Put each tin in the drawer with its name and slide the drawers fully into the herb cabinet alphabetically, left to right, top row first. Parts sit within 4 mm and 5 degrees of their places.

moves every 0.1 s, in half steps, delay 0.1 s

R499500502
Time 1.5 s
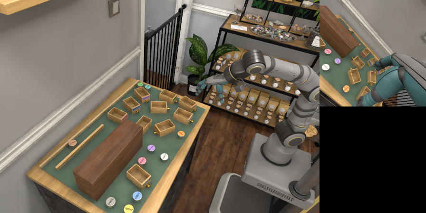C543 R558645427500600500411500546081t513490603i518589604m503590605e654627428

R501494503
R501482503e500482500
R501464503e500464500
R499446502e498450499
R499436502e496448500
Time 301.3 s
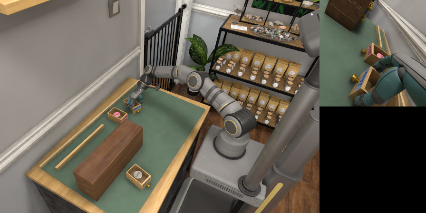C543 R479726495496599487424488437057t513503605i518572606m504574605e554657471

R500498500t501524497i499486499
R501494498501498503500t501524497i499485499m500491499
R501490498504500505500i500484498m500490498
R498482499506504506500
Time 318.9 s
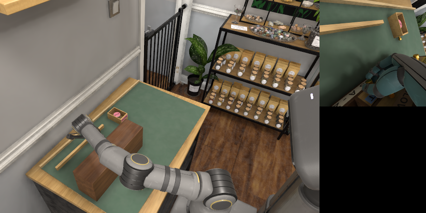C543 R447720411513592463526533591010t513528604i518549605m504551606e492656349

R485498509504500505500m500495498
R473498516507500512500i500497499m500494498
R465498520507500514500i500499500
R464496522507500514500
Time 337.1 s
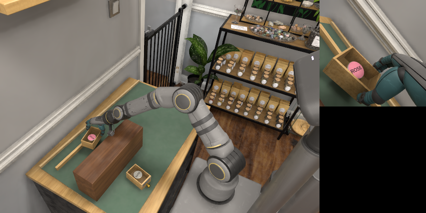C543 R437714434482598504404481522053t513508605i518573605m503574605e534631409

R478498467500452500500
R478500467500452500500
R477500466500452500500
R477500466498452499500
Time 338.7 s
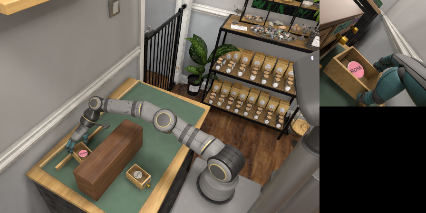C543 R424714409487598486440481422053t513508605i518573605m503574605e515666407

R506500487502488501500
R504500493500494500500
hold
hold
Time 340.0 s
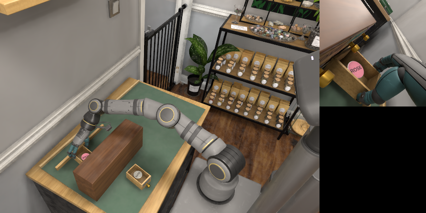C543 R427714406485599492445485418053t513508605i517573605m504574605e520658412

R508492505
R506496502496496495500
R503502495492490490500
R503510488490488486500
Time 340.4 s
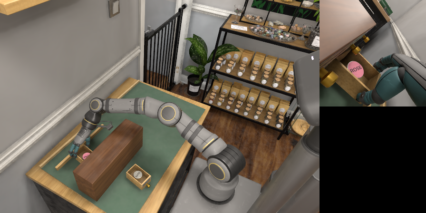C543 R428713406486599490446484417053t514508605i517573605m504574605e520657412

R506510487493488486500
hold
R503502495
hold
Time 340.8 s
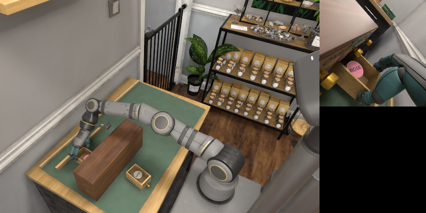C543 R429715404494599486450485415053t514508605i517573605m504574605e514665406

hold
R502498501
hold
hold
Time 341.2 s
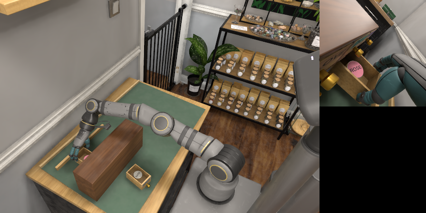C543 R429715404494599486450485415053t514508605i517573605m504574605e514664406

R505498496
R513500492
R528500482
R542500475
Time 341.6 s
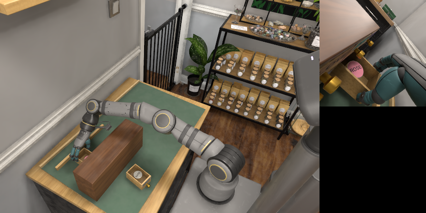C543 R431715403494599486450485415053t514508605i517573605m504574605e517661410

R545500474
R540500478
R525500487498500499500
hold
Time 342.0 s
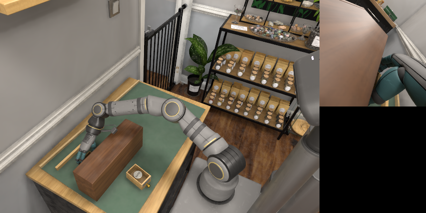C543 R438716399494599486450485415053t513508605i517573605m504574605e525653415

R504498498
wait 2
Rt500518498i500489500m500493500
Rt500506500i500496500m500498500
Rt500499500i500501500m500501500
Rt500499500i500501500m500501500
Rt500499500i500502500m500502500
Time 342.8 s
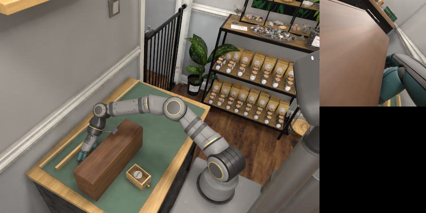C543 R438715398495599485450484415056t513506605i518574605m504575605e525652415

Rt500498500i500502500m500502500
Rt500493500i500506500m500505500
hold
Rt500496500i500502500m500502500
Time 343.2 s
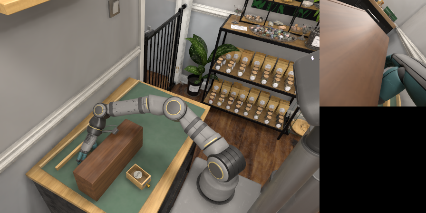C543 R438715398495599485450485415061t513503605i518577606m504577605e525652415

Ri500499500
R498500503t500501500i500498500
R480500513
R459500523
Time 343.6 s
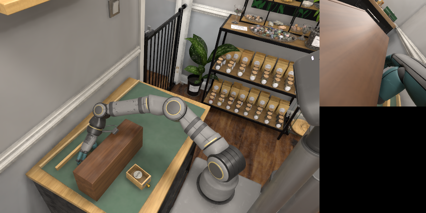C543 R438715399495599485450484415067t513499605i518579606m504579605e525653415

R448502526500508496500
R448504521501520491500
R458504513500532486500
R467504507498538482500
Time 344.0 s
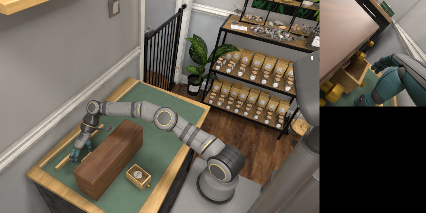C543 R429716403498599486442487420066t513500605i518579606m504579605e516662407

R472504503496542481500
R474506500496542481500
R474506500495542482500
R476506501493540481500
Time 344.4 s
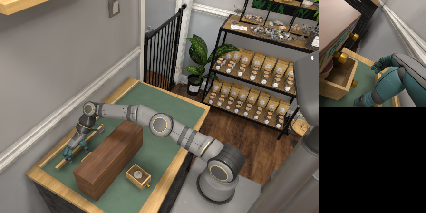C543 R424717403506598482423493437066t513500605i518579606m504579605e513664404

R474508493494534484500
R475510484494526487500
R482510476
R494506480496506495500
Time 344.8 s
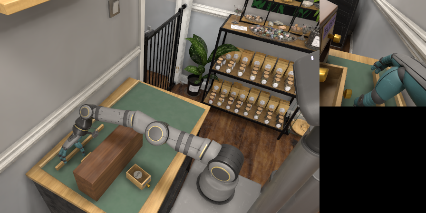C543 R420719401511597477413498451066t513500605i518579606m504579605e509670397

R512502482495502492500
R526500481493500488500
R540502478490500482500
R547504476488500478500
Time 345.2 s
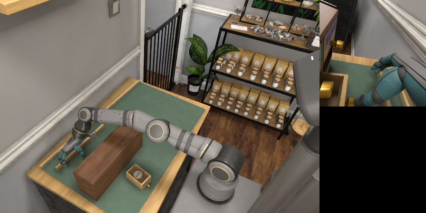C543 R423719397516595474412502452066t513500605i518579606m504579605e511664401

R540504478489500481500
R531502485
R518500490
hold
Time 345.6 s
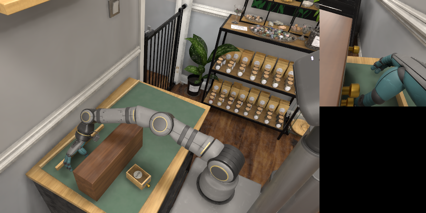C543 R429720394524592469413507452066t512501605i518579606m504579605e513661404

hold
Rt503498500
Rt504497500
R499498502t504495500i500502500m499501500
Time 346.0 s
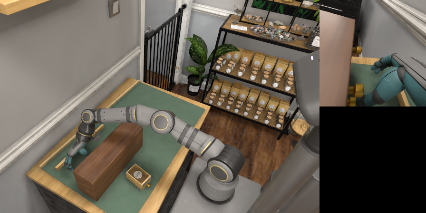C543 R430720393524592469413507452064t510502605i518579606m504579605e514659405

R491496506t505494500
R481490511t505493499
R481482511500502500500t505494499m500501500
R487470508500504500500t500499500
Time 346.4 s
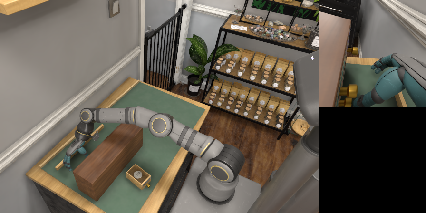C543 R427718395524592469413507452072t515496604i518580606m503580605e511664401

R498442506502508501500t498502500
R505412503501514503500
R516390501502522504500
R527386499504530505500
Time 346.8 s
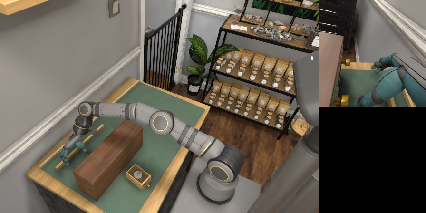C543 R427706395521592468409506459070t513498604i518580606m503581605e515653404

R537402495504538505500
R542428494506542506500
R545458493507544504500
R548480493507546504500
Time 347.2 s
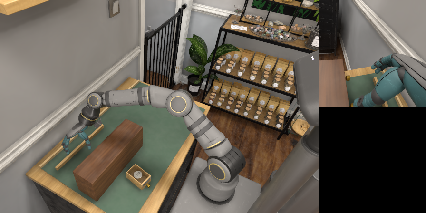C543 R433692394510594468402504482070t513498604i518580606m503581605e530631405

R548494493505546503500
R548498493507546504500
R546498492508546503500
R546498492508546503500
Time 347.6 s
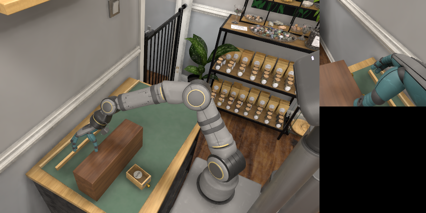C543 R440691393500595470400502506070t513498604i518580606m503581605e538620400

R546500492509546501500
R545500493509546501500
R543498492509546501500
R543496492509546501500
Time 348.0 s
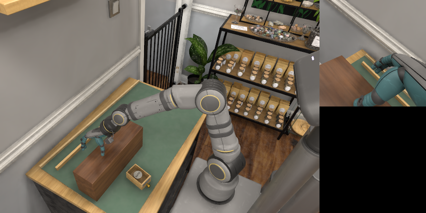C543 R448691392491597476406500534070t513498604i518580606m503581605e545611387

R543496492509546501500
R544496491507548500500
R543496492508548498500
R541498491508548498500
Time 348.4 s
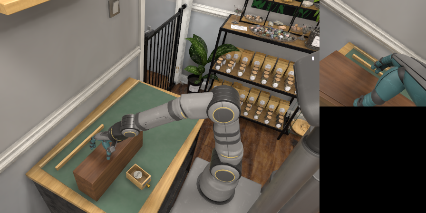C543 R456691390485598485421497561070t513498604i518580606m503581605e552606372

R540498493510548499500
R540500493510548499500
R539500494508548498500
R540502493509548497500
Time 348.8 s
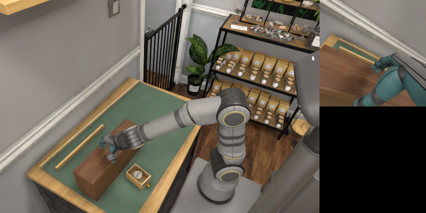C543 R463691389483598495441494581070t513498604i518580606m503581605e556605369

R540504493508548495500
R541504491508548495500
R541504491506546494500
R540504493507546493500
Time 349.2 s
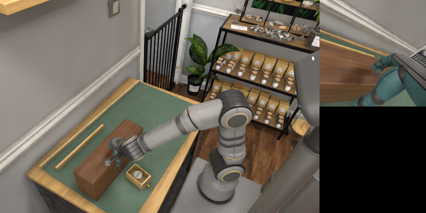C543 R470691388484599503463491593070t513498604i518580606m503581605e555605368

R540508493505546492500
R540514493505548492500
R540522493505548492500
R542532494505548492500
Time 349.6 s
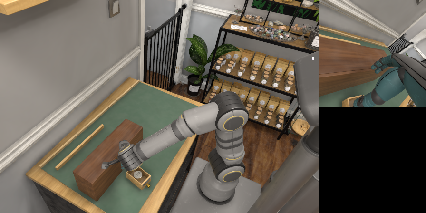C543 R477693386491599510490489599070t513498604i518580606m503581605e552606366

R540540493505546492500
R540548493504546491500
R539550494504546491500
R541552496501546491500
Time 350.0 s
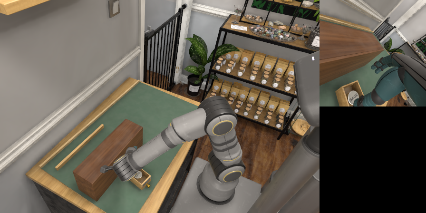C543 R485701385501599515521485597070t513498604i518580606m503581605e542610364

R541552496501546491500
R541552496501546491500
R539550494501546491500
R537548495501542491500
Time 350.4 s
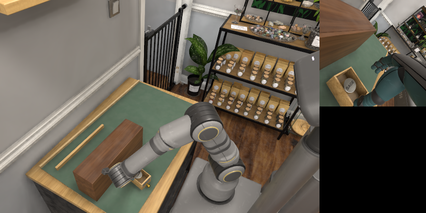C543 R492709384509598515543483589070t513498604i518580606m503581605e536613362

R528548497500534493500e461528506
R520550499499524494500
R512550500
R506550502
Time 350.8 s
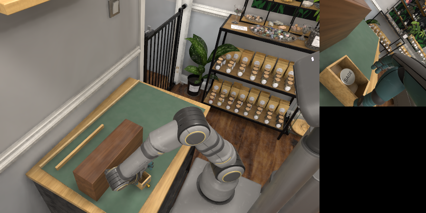C543 R497718383516598513559481579070t513498604i518580606m503581605e529618363

R502542501
R499534502
R499520502
hold
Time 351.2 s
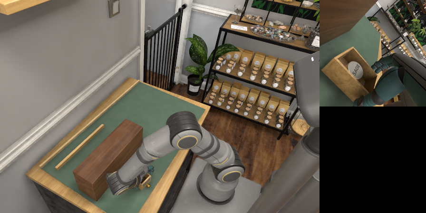C543 R497725383516598512559481578070t513498604i518580606m503581605e524622362

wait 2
Rt500504500i500498500m500497500
Rt500506500i500496500m500495500
Ri500496500
Rt500506500i500496500m500495500
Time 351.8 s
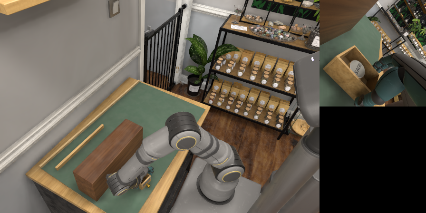C543 R497726383516598512559481578062t513503604i518577606m503577605e524623362

Rt500506500i500496500m500495500
Rt500506500i500496500m500495500
Rt499500500i500496500m500500499
Rt500506500i500498500m500499500
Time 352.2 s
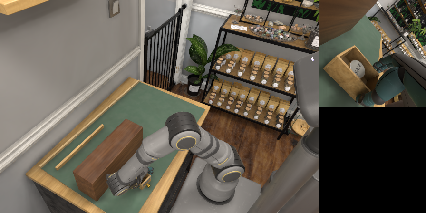C543 R497726383516598512559481578056t513505604i518574605m503574605e524623362

Rt500515499i500492500m500496499
Rt501525497i500487499m500492499
R502498501t502525497i500486499m500491499
R502494501502502504500t502525496i499484499m500489499
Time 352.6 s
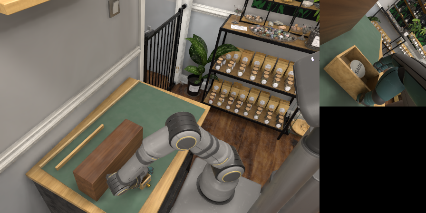C543 R497726383516598512559481578054t513507604i518573605m503574605e524623362

R503486499505502508500
R500478500506502509500
R502472501504502505500
R502478501
